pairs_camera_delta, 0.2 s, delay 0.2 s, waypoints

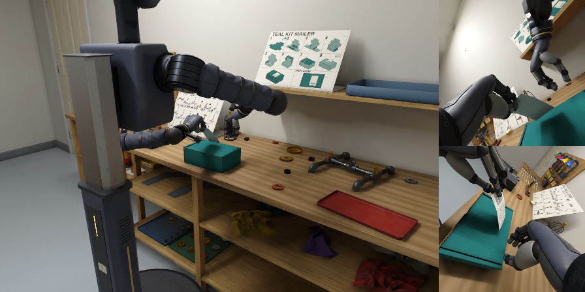R 64 -49 1527, 1 94 33, -67 -24 70, 24, tips 15 27 125, 21 66 125, 4 66 125, -13 68 122, -27 69 109. L -78 -86 1503, 34 25 91, -33 93 -14, 0, tips 16 -41 124, 22 -51 126, 4 -52 125, -12 -47 121, -27 -49 110. Base. Camera 1381, -1 -94 -33

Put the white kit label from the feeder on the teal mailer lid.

R: position x=+0 y=+0 z=+0 rotation rx=+0.1 ry=+0.6 rz=+0.1 grip=-1 thumb thumb_x=+0 thumb_y=+0 thumb_z=+0 index index_x=+0 index_y=+1 index_z=+0 middle middle_x=+0 middle_y=+1 middle_z=+0 ring ring_x=+0 ring_y=-1 ring_z=+0 little little_x=+0 little_y=+0 little_z=+0 | L: position x=+44 y=+40 z=-10 rotation rx=-0.4 ry=+2.2 rz=+0.7 thumb thumb_x=+2 thumb_y=-12 thumb_z=-4 index index_x=-1 index_y=+8 index_z=-3 middle middle_x=+0 middle_y=+5 middle_z=-2 ring ring_x=+0 ring_y=+0 ring_z=+0 little little_x=+0 little_y=+0 little_z=+0 | base forward=+0 left=+0 turn_left=+0.0
